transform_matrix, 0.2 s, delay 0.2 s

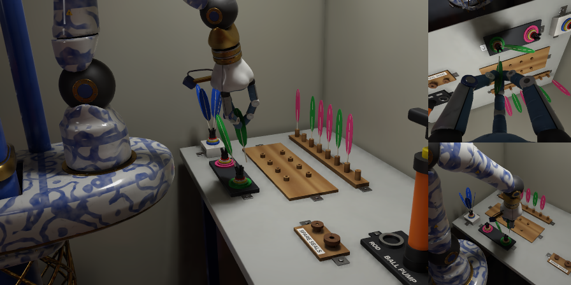R 368 -72 184, 21 15 -97, 75 60 26, 1, tips 0 -9 147, 7 4 147, -7 4 146. Base. Camera -19 -911 475, 34 88 -35, 92 -38 -6
matrix: -0.623 0.753 0.211 0.368 0.782 0.604 0.155 -0.072 -0.011 0.261 -0.965 0.184; gripper: 0.001; thumb: 0.000 -0.009 0.147; index: 0.007 0.004 0.147; middle: -0.007 0.004 0.146
base: 0.000 0.000 0.000

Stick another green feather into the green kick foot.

matrix: -0.623 0.751 0.219 0.343 0.782 0.604 0.154 -0.069 -0.017 0.268 -0.963 0.178; gripper: 0.000; thumb: 0.000 -0.005 0.145; index: 0.004 0.002 0.144; middle: -0.003 0.000 0.144
